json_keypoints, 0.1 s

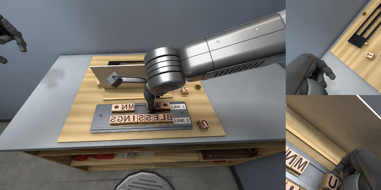R 393 21 917, -16 -3 -99, 97 16 -17, 14, tips 15 27 124, 15 67 125, 7 44 63, -10 43 56, -22 42 51. L 389 398 1107, 0 0 -100, -98 18 0, 25, tips 15 -19 124, 15 -75 125, 6 -43 74, -9 -40 65, -21 -39 60. Base. Head 7 42. Camera 148 13 1271, 63 9 -78, 12 -99 -2
{"right": {"points": [412.6, 24.8, 1035.7, 376.7, 18.5, 920.1, 409.5, 23.7, 914.5], "thumb": [15.3, 27.3, 124.0], "index": [14.7, 67.3, 124.9], "middle": [6.7, 44.5, 62.9], "ring": [-10.5, 43.1, 55.8], "little": [-22.0, 41.6, 51.2]}, "left": {"points": [388.9, 398.5, 1226.7, 366.6, 402.3, 1106.8, 410.8, 394.4, 1106.7], "thumb": [14.9, -19.0, 124.4], "index": [15.2, -74.9, 125.4], "middle": [6.3, -43.1, 73.9], "ring": [-9.4, -39.9, 65.4], "little": [-21.4, -39.1, 59.5]}, "base": [0.0, 0.0, 0.000], "head": [0.120, 0.739]}

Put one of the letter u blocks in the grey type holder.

{"right": {"points": [412.8, 22.6, 1027.7, 383.6, 17.4, 910.9, 403.1, 20.5, 907.7], "thumb": [16.1, 37.7, 122.0], "index": [16.9, 57.4, 122.6], "middle": [6.7, 45.5, 62.9], "ring": [-10.2, 42.6, 55.9], "little": [-21.4, 41.1, 51.6]}, "left": {"points": [388.7, 398.3, 1226.9, 366.4, 402.1, 1106.9, 410.6, 394.2, 1106.9], "thumb": [14.9, -18.3, 124.4], "index": [15.2, -74.8, 125.4], "middle": [6.3, -43.1, 74.1], "ring": [-9.5, -40.0, 64.9], "little": [-21.3, -39.2, 60.0]}, "base": [0.0, -0.1, 0.000]}
